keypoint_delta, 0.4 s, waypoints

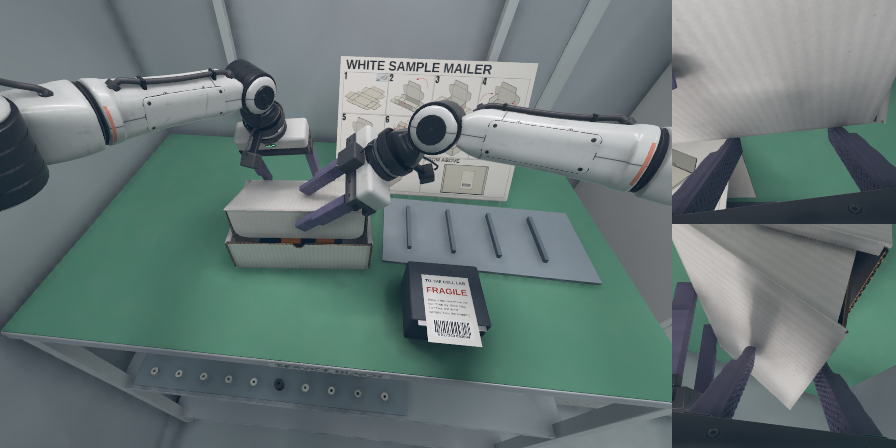R -53 381 388, -70 69 16, -3 19 -98, 67. L -98 437 536, 11 93 35, -99 10 6, 100. Base. Head 0 48. Camera 1374, 0 74 67, 100 0 0

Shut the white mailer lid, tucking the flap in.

R500522481500503495500500503 L500501499500499502500500502 B500500500
